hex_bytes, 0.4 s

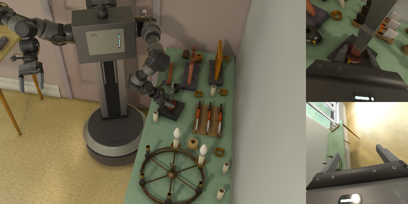R -562 1045 1051, 10 58 -81, -90 40 17, 110. L 129 1388 1287, 77 64 7, 9 0 -100, 53. Base. Camera 1467, 1 73 68, 100 -1 0

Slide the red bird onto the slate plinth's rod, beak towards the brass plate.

8008008008008008000008008008008047F9802435800800800
